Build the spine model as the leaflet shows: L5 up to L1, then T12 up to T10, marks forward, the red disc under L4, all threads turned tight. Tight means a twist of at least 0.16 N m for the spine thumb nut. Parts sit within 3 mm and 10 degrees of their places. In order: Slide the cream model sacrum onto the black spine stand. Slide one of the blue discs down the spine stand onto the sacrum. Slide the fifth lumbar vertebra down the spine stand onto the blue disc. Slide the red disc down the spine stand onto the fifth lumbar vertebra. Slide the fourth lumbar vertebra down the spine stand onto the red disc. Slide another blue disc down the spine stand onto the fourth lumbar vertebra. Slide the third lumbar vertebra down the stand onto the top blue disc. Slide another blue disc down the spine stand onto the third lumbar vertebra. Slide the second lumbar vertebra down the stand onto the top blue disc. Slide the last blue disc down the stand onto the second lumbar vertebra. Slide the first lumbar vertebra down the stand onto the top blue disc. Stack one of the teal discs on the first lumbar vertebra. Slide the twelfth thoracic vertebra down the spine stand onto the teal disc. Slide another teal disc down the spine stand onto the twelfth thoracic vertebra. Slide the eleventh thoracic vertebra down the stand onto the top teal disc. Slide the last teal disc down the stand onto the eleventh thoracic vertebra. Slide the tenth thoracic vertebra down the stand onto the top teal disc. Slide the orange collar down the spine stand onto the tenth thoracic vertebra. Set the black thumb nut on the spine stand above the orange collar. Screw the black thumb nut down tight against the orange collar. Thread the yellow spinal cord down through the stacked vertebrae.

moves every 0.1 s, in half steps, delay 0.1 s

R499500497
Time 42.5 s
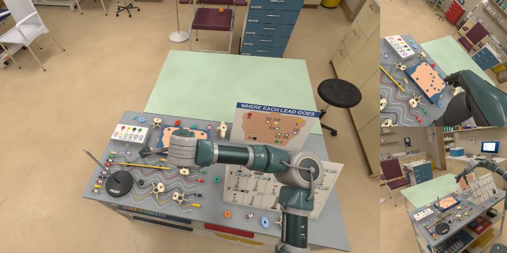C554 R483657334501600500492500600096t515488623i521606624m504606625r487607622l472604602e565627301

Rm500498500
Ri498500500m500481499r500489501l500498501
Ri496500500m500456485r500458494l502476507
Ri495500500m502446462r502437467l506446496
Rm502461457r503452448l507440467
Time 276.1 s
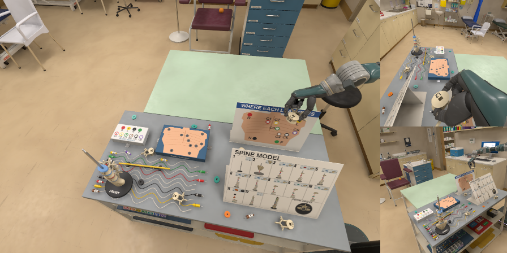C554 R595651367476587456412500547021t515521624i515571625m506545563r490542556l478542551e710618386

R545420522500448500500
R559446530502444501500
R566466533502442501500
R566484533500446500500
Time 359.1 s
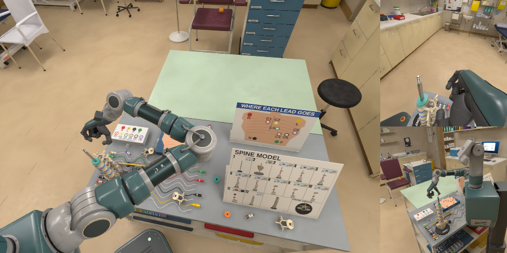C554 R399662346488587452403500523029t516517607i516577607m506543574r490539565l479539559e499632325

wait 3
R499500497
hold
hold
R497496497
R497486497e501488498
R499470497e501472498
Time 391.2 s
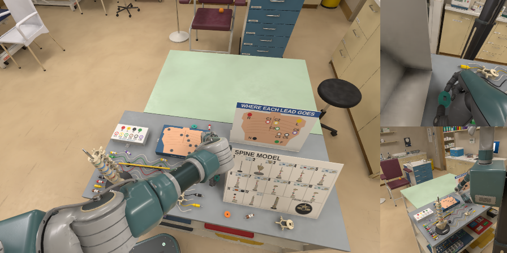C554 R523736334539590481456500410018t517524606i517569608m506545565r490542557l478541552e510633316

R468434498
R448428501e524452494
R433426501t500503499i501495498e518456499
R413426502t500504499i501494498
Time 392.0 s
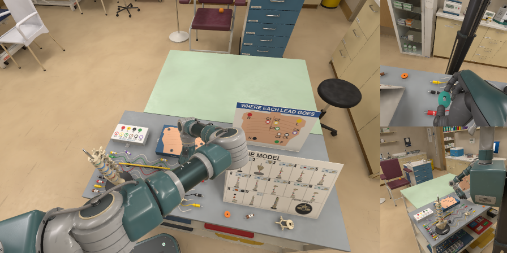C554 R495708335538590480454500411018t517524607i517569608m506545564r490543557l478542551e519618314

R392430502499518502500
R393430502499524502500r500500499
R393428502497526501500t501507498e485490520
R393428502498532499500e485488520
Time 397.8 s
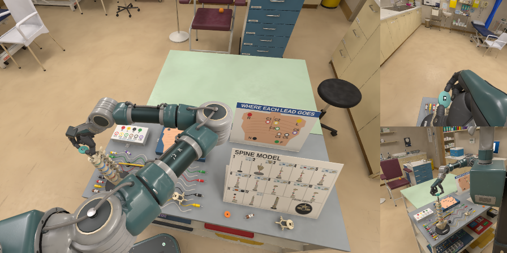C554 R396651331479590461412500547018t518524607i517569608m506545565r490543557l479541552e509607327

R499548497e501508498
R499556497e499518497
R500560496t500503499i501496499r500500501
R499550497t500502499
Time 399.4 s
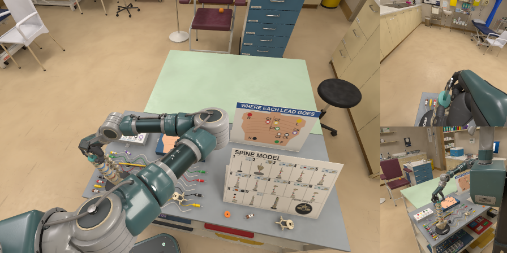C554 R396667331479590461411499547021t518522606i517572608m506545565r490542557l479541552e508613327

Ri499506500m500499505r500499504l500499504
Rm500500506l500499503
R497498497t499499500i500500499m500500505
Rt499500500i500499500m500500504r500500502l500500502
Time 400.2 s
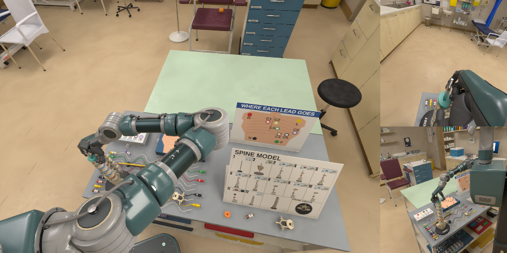C554 R396667331479590461412499547028t516517607i516577608m506544574r490541563l478540557e508613327

R504470506r500500502
R509464516r500499501
R517460528r500499501
R523460539l501499501
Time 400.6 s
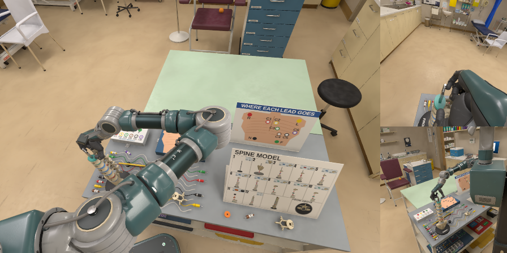C554 R397661334479590461412499547028t516517607i516577608m506544574r490541565l478540559e509611326

R525466545
R522474541
R516484530
R508490518
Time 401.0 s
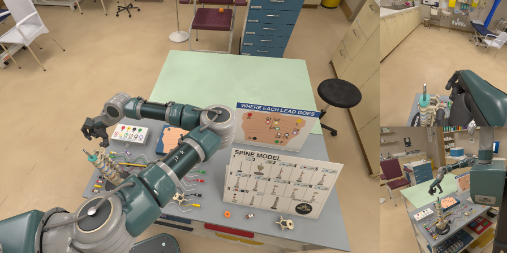C554 R402655343479590461412499547028t516517607i516577608m506544574r490540566l479539560e511608325

R503496508
hold
hold
hold
B499498500
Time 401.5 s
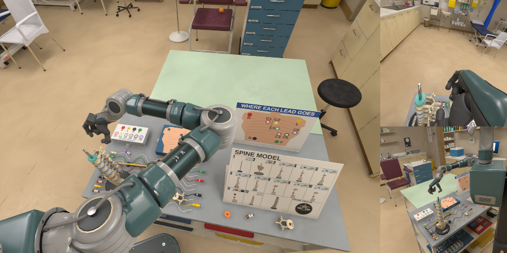C554 R403654345479590461411499547028t516517607i516577608m506544574r490540566l479539560e511608324

B495491500
B488481500
B481470500
R507496494500500500500 B476461499
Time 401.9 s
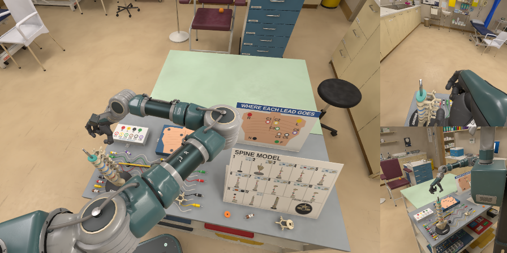C554 R408654344479590461411500546028t516517607i516577608m506544574r490540566l479539560e515608323

B474457499
B475459499
B478465500
B483473500
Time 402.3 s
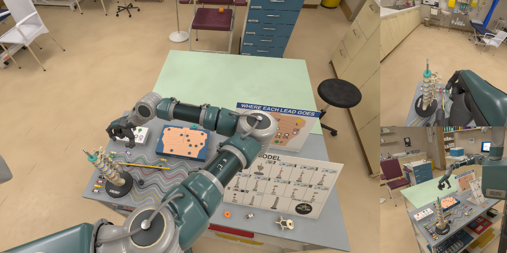C554 R429654339479590461412500547028t516517607i516577608m506544574r490540566l479539560e534608319

B490484500
hold
hold
hold
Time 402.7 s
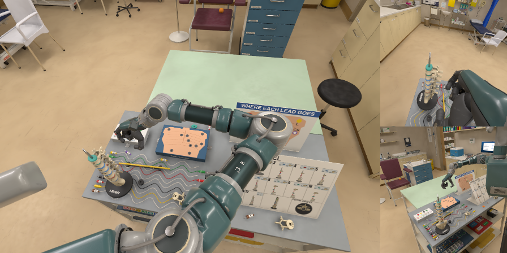C554 R435654337479590461412500547028t516517607i516577608m506544574r490540566l479539560e542608318

hold
hold
hold
R500500496
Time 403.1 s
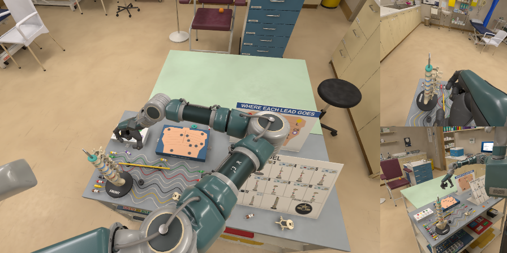C554 R434654338479590461412500547028t516517607i516577608m506544574r490540566l479539560e542608317

hold
hold
hold
hold
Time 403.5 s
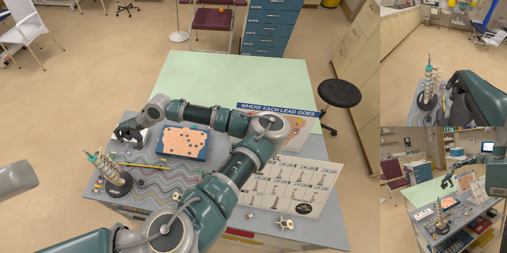C554 R434654338479590461412500547028t516517607i516577608m506544574r490540566l479539560e542608317

Rt500499503i499502504
Rt501492512i498511513
Rt501483516i499521515
Rt500476512i501522510
Rt499480504i502512503
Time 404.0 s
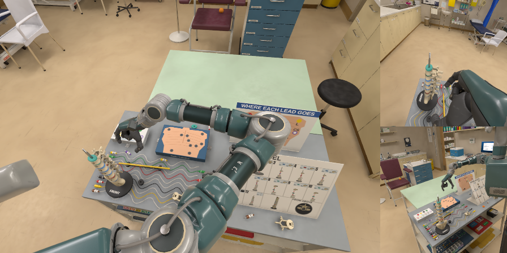C554 R434654338479590461412500547057t517499623i514600624m506544574r490540566l479539560e543608317

Rt499490500i501506499
Rt499496499i500503499
hold
hold
hold
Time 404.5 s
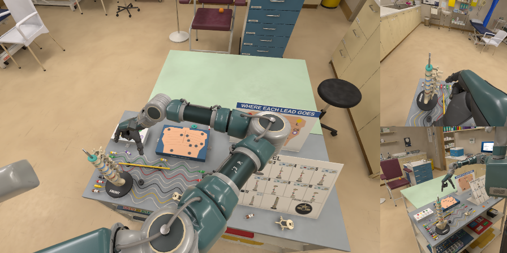C554 R434654338479590461412500547071t516488623i515606623m506544574r490540566l479539560e543608317

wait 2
R507506494500496500500t500509502i500490502
R518514492501492503500t500515502i500484502
R532528489502486505500t500516501i500484501
R546540488501482507500t499511500i499488500
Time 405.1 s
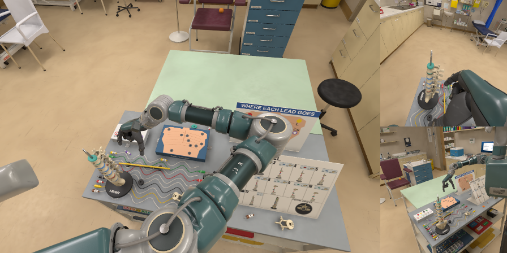C554 R438657337480590460409498542050t516502625i515590625m506544574r490540566l479539560e545609315

R560552485501474507500t499510500i499488500
R574562482501468509500i500494500
R587572477501464509500t501506500i501496500l500500499
R596576470501464509500t500499500i500498500l500501500
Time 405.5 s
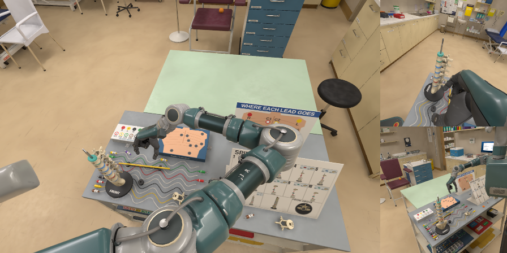C554 R450667334482589457404493525036t515511625i515580625m506544574r490540566l479539560e549611309

R599570462501464507500t500502500i500497500
R600564456501466503500t500503500
R601554448501470498500
R603546442502474494500t500501500i500498500l500499500
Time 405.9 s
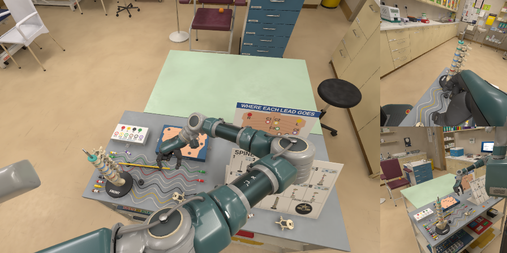C554 R474682325490588454401489499031t515515625i515578625m506544574r490540566l479540560e556611299

R604538434503474493500t500506499i500492499m500500499r500500499l500500499
R603534427504472489500t500502500i500498500m500500501r499500500l500499500
R600530422506466490500i500502500m500500501r500500501
R599530421506460490500r500500501
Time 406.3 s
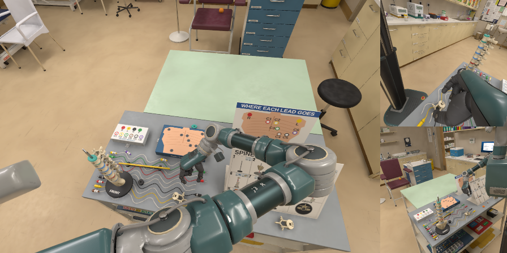C554 R494689313502589455402494483026t515518625i515574625m506543574r490540565l478539560e561607292

R597532420506452491500
R597534420504446491500i500501500
R597534418504440491500
R599534421505436493500
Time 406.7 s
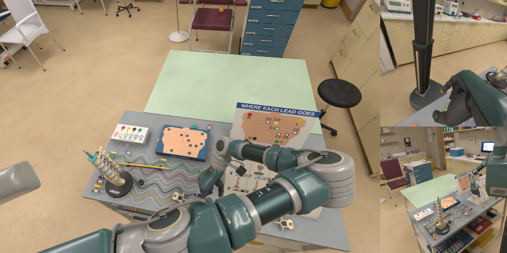C554 R515695298521590463413500450028t515517625i515577625m506544575r490540566l478539560e564601286

R600536428504436495500
R603540438504438495500
R606544450502440494500
R610546462500442494500
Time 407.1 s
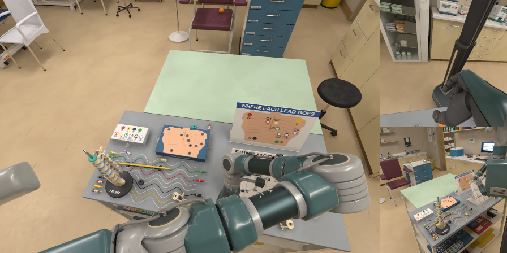C554 R537703285537590478443503418028t515517625i515577625m506544575r490540566l478539560e565598282

R615548477498444495500
R617550487498446495500
R619552494498448495500
R616554497498450495500
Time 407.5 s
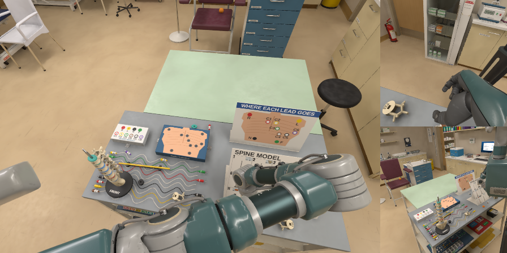C554 R561713281545589493478503402028t515517625i515577625m506544575r490540566l478539560e565599282

R608550498498452495500
R600546499499456493500
R582538499499464493500
R565530498500472496500
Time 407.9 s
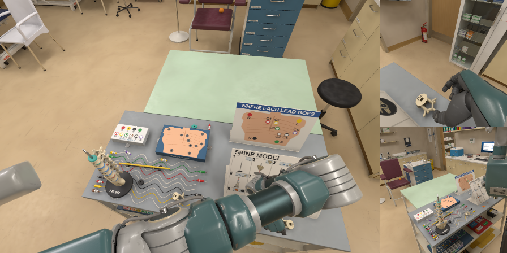C554 R584722281548587505510500401028t515517625i515577625m506544575r490540566l478539560e564604284

R546520499501480498500
R529514499501486498500
R511508500501492498500
hold
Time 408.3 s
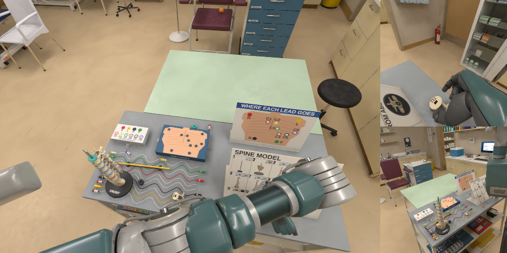C554 R593726281548587511523500403028t515517625i515577625m506544575r490540566l478539560e564607285

hold
R498498499
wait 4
R498498499
hold
hold
R503506499
R505516498
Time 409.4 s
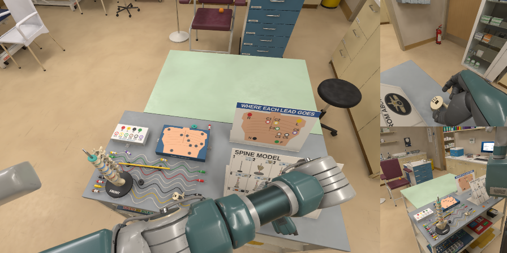C554 R593726281549587512524500403028t515517625i515577625m506544575r490540566l478539560e564607285

R509528495
R509536493
R509538495
R506534496
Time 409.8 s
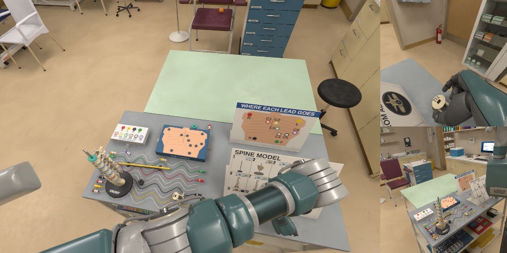C554 R595732281549587512524500403028t515517625i515577625m506544575r490540566l478539560e562612286

R503526499
R501516498
R498506499
hold
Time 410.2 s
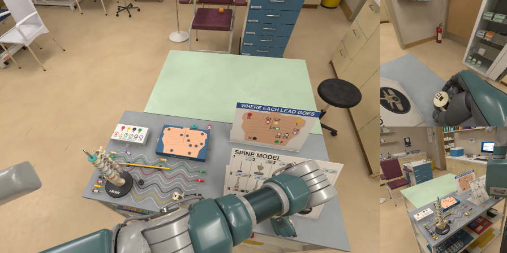C554 R596738281549587512524500403028t515517625i515577625m506544575r490540566l478539560e561618287

hold
Rt500506499i500495500
hold
Rt500505500i500495500
Rt500503500i500496500
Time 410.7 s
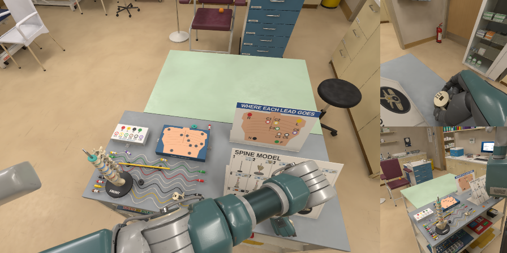C554 R596738281549587512524500403021t515522624i515573625m506544575r490540566l478539560e561618287

Rt500503500i500495500
Ri500496499
Rt501511498i502489498m500500497r500500498l501501498
Rt501519495i502482495r500500497
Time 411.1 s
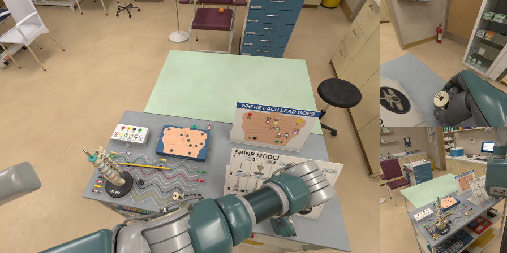C554 R596738281549587512524500403020t515522624i515570625m506544574r490540566l478539560e561618287

R498496499t502521494i503481494m500500497r500500497l501500497
R498488499t502522494i503480494m500500497r500500497l501500497
R498482499m500500497r500500497
R499480497m500500497r500500497l500500498
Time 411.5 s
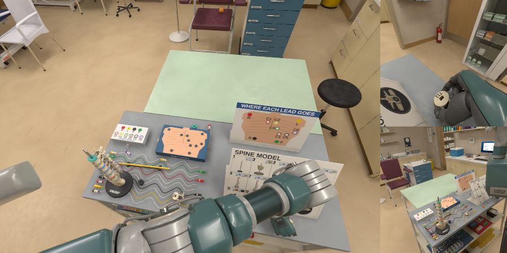C554 R596736281549587512524500403017t515524624i516569625m507544570r490540562l479539556e561617287

R497484497m500500497r500500497l500500498
R498490499
Rm500500497r500501497l500501498
hold
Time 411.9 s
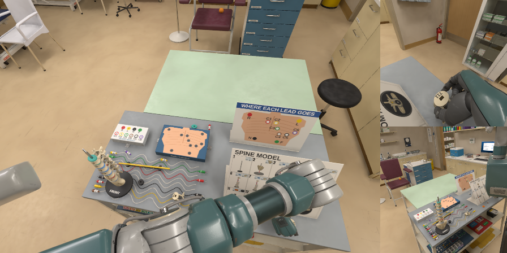C554 R596734281549587512524500403017t515524624i517569625m507544566r490540559l479539554e562614287

Rm500500497l500501498
R498496499m500501498r499501499
R499488497
R498474499
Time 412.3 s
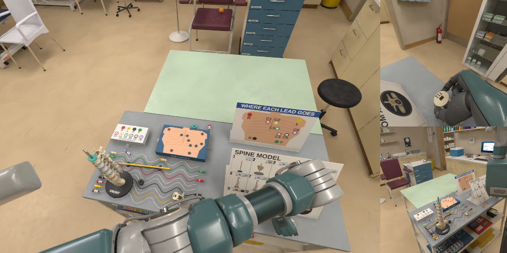C554 R596734281549587512524500403018t515524624i517569625m507544563r490541557l478541551e562614287

R496460499r500502499l500501499
R490444503500504500500
R481428505500510500500
R468416509500516500500
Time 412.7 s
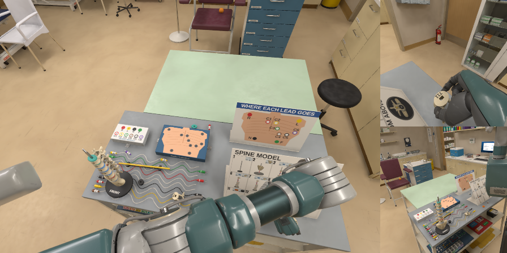C554 R595725281549587511522500402018t515524624i517569625m507545563r490543556l478542551e564607285

R458406513500522500500
R445400519500530500500
R433396521500536500500
R426394522500538500500
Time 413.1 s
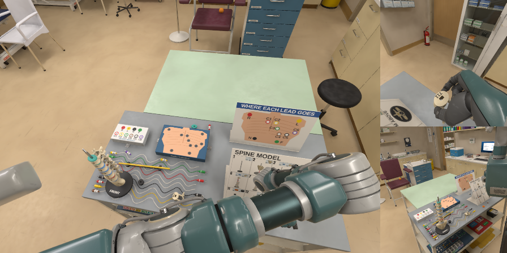C554 R586705284550587502505500400018t515524624i517569625m507545563r490543556l478542550e565592280

R426394522500540500500e502454464
R426394522499540502500
R424394523499540502500
R424394523500540500500
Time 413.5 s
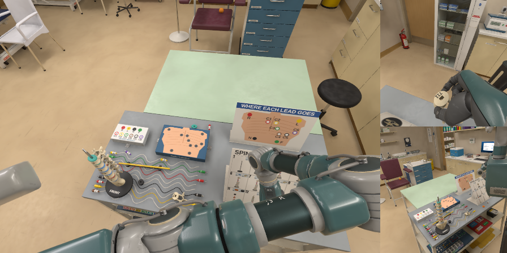C554 R571684288548587489478500403018t515524624i517569625m507545563r490543556l478542550e566582273

R424394523500542500500
R426394524497542501500t503522494i501480494
R426392522497542501500
R426394522500540500500
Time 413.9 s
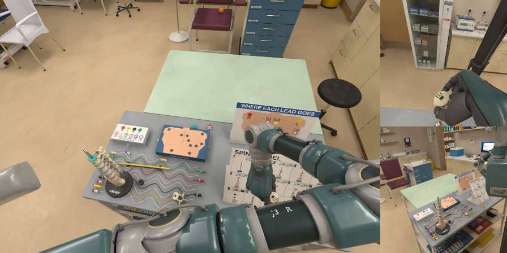C554 R556662292543587476451500413018t516524624i515569625m507545563r490543556l478542550e565576267

R425394521500540500500e493476491
R421402524499542502500e487464506
R414412526497542501500e489470511
R406430529499542502500
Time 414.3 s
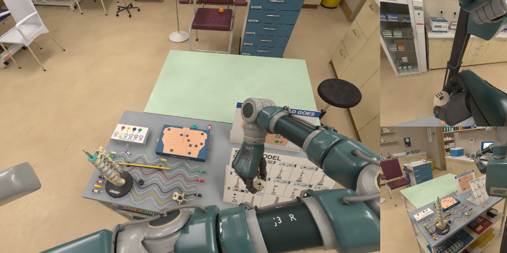C554 R540641296535587465429500430018t517524624i514569625m507545563r490543556l478542550e564570264

R399448531499542502500
R390466531499542502500
R381482534497542501500t500521494
R376492536499540502500
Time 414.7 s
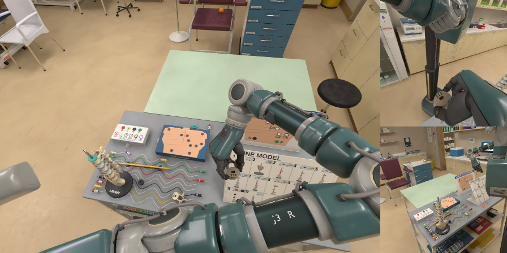C554 R519632302524587457412501452018t517524624i514569625m507545563r490543556l478542550e564571268

R373498537499538502500
R371500537499532502500
R369500536499526502500
R369500536499520504500e465670604
